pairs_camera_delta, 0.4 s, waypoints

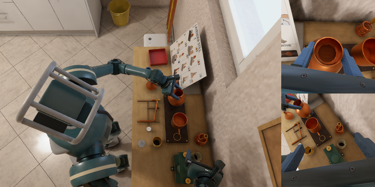R 257 269 782, 25 -27 93, 93 33 -15, 110. L 227 0 1136, 69 45 57, -24 88 -40, 58. Base. Camera 1233, -1 -41 -91

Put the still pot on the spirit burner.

R: position x=+0 y=+0 z=+0 | L: position x=+3 y=+9 z=+22 rotation rx=+0.3 ry=+0.2 rz=-0.1 grip=-10 | base forward=+0 left=+0 turn_left=+0.0
